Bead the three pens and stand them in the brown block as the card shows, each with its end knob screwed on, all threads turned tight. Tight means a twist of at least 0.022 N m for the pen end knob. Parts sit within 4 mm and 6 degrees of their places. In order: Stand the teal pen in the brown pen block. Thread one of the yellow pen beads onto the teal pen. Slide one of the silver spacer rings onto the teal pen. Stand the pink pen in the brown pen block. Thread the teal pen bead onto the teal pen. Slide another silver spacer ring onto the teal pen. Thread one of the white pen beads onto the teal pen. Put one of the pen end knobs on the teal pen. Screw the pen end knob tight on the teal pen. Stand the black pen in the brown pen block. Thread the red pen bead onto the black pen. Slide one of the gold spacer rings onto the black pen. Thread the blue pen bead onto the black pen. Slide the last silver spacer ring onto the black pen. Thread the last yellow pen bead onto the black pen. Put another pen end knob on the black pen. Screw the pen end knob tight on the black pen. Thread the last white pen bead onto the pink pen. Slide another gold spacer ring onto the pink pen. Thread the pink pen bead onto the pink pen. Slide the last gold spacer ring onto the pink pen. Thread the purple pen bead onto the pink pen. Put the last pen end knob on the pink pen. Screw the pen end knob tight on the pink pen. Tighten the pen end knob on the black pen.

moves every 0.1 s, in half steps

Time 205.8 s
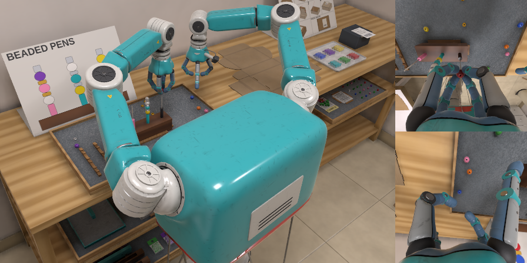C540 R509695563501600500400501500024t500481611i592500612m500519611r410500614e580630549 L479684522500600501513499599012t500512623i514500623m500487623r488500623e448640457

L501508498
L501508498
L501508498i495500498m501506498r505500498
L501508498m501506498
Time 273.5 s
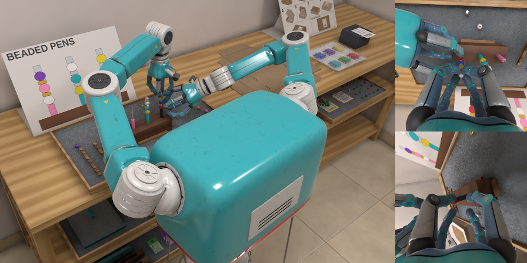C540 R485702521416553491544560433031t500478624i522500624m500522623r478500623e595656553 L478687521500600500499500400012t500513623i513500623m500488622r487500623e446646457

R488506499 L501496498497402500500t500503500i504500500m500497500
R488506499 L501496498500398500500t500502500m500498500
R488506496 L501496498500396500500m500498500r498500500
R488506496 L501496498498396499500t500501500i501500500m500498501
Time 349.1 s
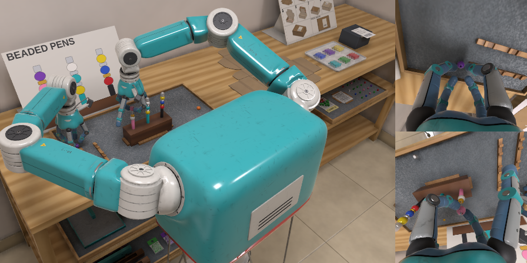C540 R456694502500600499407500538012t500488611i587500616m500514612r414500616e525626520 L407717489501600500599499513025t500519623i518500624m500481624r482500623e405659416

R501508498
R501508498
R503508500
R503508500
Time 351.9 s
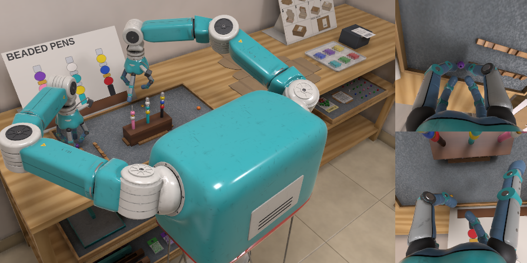C540 R456696538500600499401500516025t500481611i593500611m500519612r404500608e528635528 L408717489500600500599500513025t500519623i518500624m500481624r482500623e405659416

R501572566503466500500
R501576558502468501500
R503576550500470500500
R501560531500476500500e486542492
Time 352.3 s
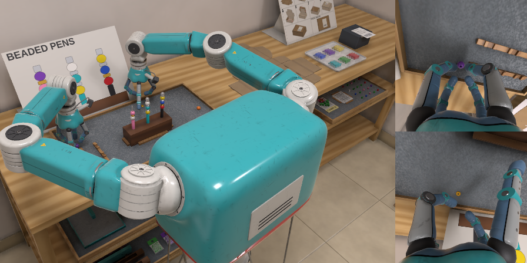C540 R457713550501600500400501493025t500481611i593500611m500519612r404500609e526649529 L407717489500600500599500513025t500519623i518500624m500481624r482500623e405659416

R501540516502484501500e491526496
R501520506502492501500
R502512501500496500500
R500504500
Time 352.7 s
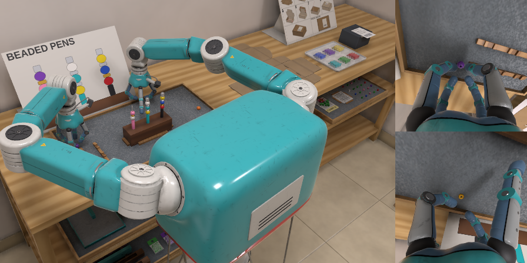C540 R457719552500600500401500486025t500481611i593500611m500519612r404500609e524653528 L407717489500600500599500513025t500519623i518500624m500481624r482500623e405659416

hold
hold
hold
hold
R504510495
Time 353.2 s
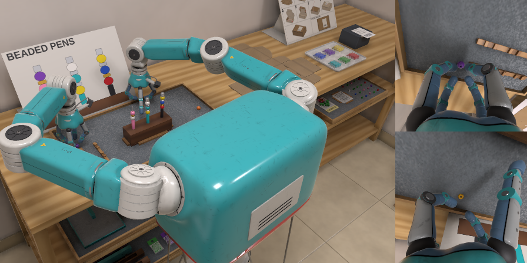C540 R456719552500600500401500486025t500481611i593500611m500519612r404500609e524654528 L407717489501600500599499513025t500519623i518500624m500481624r482500623e405659416

R506524495
R505530496
R504528498502500501500
R502520497
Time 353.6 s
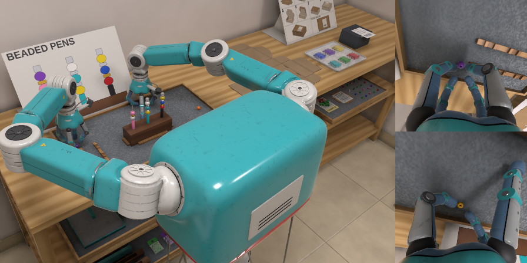C540 R457725551500600501401500487025t500481611i593500611m500519612r404500609e525657529 L407717489501600500599499513025t500519623i518500624m500481624r482500623e405659416

R503512500
hold
hold
Ri505500496
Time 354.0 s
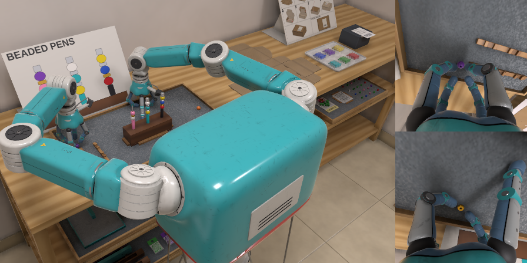C540 R457727551500600501401500487024t500481611i594500611m500519611r404500609e525658529 L407717489501600500599500513025t500519623i518500624m500481624r482500623e405659416

R501498498i504500497
hold
Rt500505500i500500499m500495500
hold
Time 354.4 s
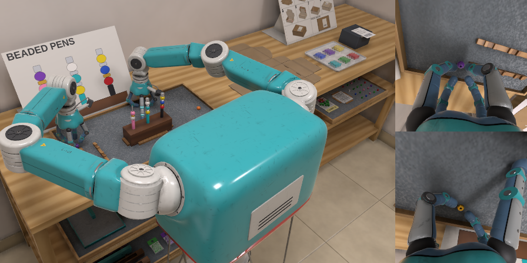C540 R457727551500600501401500487021t500483611i595500610m500517611r404500609e525658529 L407717489501600500599500513025t500519623i518500624m500481624r482500623e405659416

Rm500495500
Rt500504500m500495500
Rt500504500m500495500
R501498498t500504500m500495500
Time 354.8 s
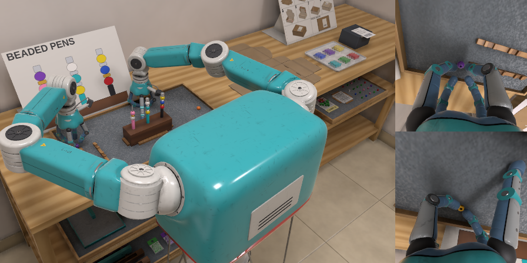C540 R457727551500600501401500487010t500488611i593500611m500512611r404500609e525658529 L407717489501600500599500513025t500519623i518500624m500481624r482500623e405659416

Rt500505500m500495500
Rt500501499m500498499
Rt500502498i501500499m500496497r502500502
Ri499500501m500495496r504500504
Rt500504498i498500502m500494496r505500505
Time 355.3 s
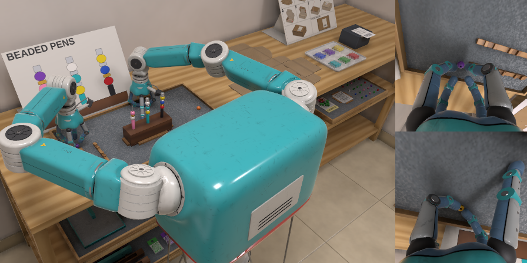C540 R457727551500600501401500487008t500489611i593500612m500510611r405500610e525658529 L407717489501600500599499513025t500519623i518500624m500481624r482500623e405659416

Ri497500502m500495497r505500504
hold
hold
Rt500503498i495500504r501500500
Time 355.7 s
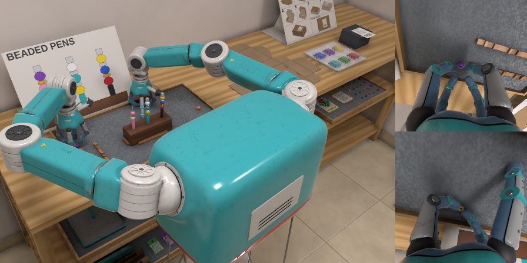C540 R457727551500600501401500487007t500490611i592500612m500510611r412500615e525658529 L407717489501600500599500513025t500519623i518500624m500481624r482500623e405659416

hold
R501488498
R500458493500502500500i497500502
R500428487
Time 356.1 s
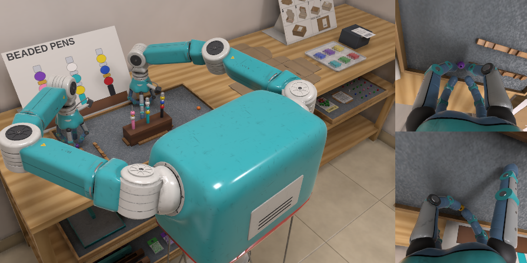C540 R457721550500600500401500487007t500490611i588500616m500510611r415500618e526655530 L407717489501600500599499513025t500519623i518500624m500481624r482500623e405659416

R500410477502504501500e509438504
R500406467500506500500i499500501e510434497
R499404464500506500500i497500502e508438493
R499408459500504500500e507444490
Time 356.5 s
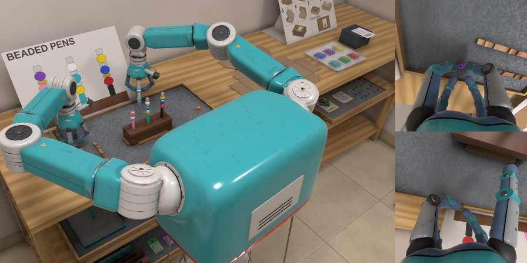C540 R457701544500600501400500491007t500490611i586500616m500510611r416500618e528642530 L407717489501600500599499513025t500519623i518500624m500481624r482500623e405659416

R497408455500504500500i500500499e505446484
R497412448500504500500i500500499
R497422438500506500500i499500501
R497436428500506500500
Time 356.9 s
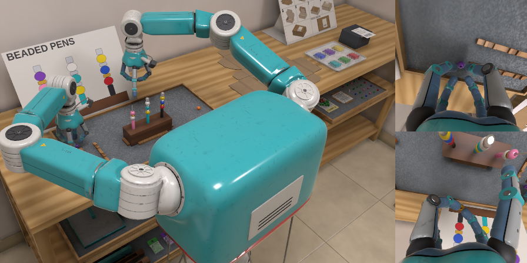C540 R456685533500600501400500494007t500490611i586500616m500510611r416500618e529630526 L407717489501600500599499513025t500519623i518500624m500481624r482500623e405659416

R497460415500504500500
R494484405499504502500i499500500e492474477
R493504407498506499500i502500498e489482472
R496514419498504499500
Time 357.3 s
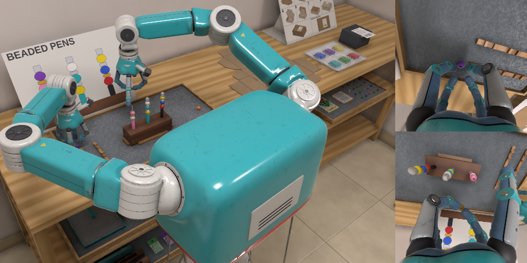C540 R454682512500600501400500499007t500490611i585500617m500510611r416500618e527624520 L407717489501600500599500513025t500519623i518500624m500481624r482500623e405659416

R497514440500502500500i499500500
R499508462
R500502477499502502500
R501500488
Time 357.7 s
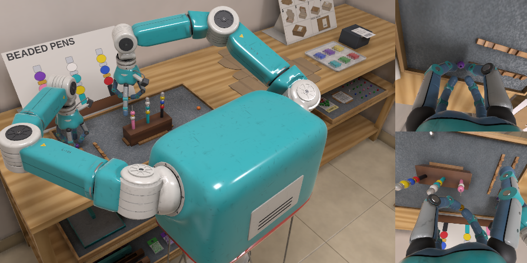C540 R454684504500600500400500500007t500490611i584500617m500510611r416500618e525624518 L407717489501600500599499513025t500519623i518500624m500481624r482500623e405659416

R501498496
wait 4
R503498500 L501498498
R505502496 L502502501
R506506495501500498500 L502506501
